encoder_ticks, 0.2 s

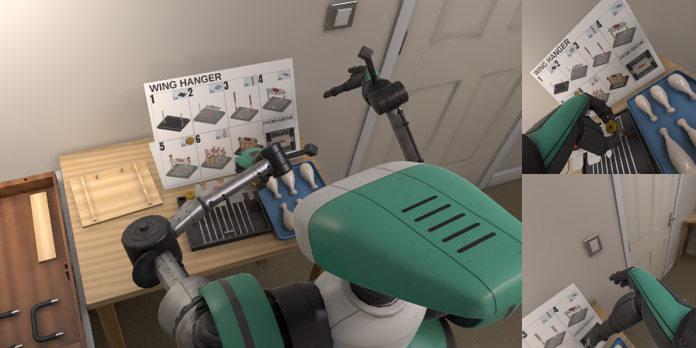R joints 36 28 -9 114 10 -87 89, 595 -272 340, 66 40 -64, 51 -86 0, 96, tips 15 -12 123, 21 106 124, 4 106 125, -13 107 122, -28 104 102. L joints 69 17 -80 91 32 -84 76, 522 -36 131, 0 -1 -100, -100 -6 0, 26, tips 15 -26 125, 24 -67 126, 6 -67 125, -10 -39 63, -22 -40 58. Torso joints 358. Base. Camera -262 342 1166, 59 -29 -76, -36 -93 8
2454,2366,1951,3340,2165,1054,3064,96,15,-12,123,21,106,124,4,106,125,-13,107,122,-28,104,102,2833,2237,1141,3082,2416,1096,2916,26,15,-26,125,24,-67,126,6,-67,125,-10,-39,63,-22,-40,58,358,0,0,2048

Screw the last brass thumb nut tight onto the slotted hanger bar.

2454,2366,1951,3340,2166,1055,3064,96,15,-12,123,21,106,124,4,106,125,-13,107,122,-28,104,102,2824,2106,1164,2949,2373,884,3167,16,15,-32,125,24,-61,126,6,-63,126,-10,-40,66,-22,-40,59,359,0,0,2048
